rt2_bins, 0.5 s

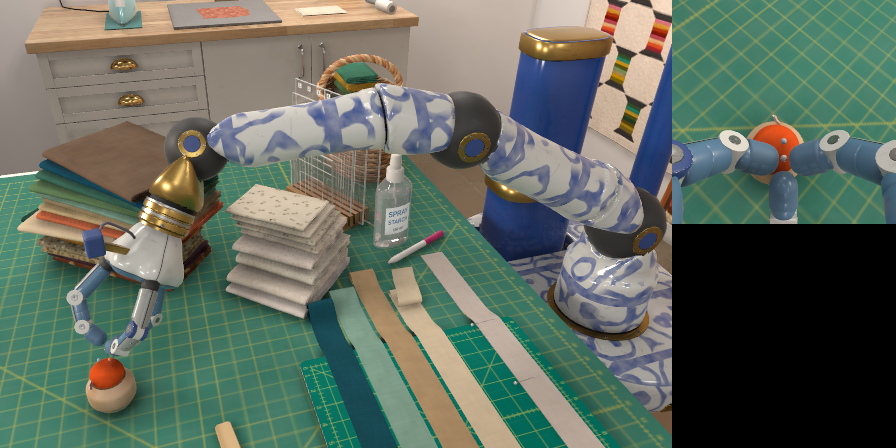R 101 -745 73, 40 -53 -74, -91 -33 -26, 10, tips 0 -13 133, 11 6 132, -12 6 133. Camera 632 -639 545, -81 25 -54, 30 96 1

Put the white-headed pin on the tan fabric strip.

0 129 126 126 128 128 128 248 128 132 128 125 127 128 131 127 128
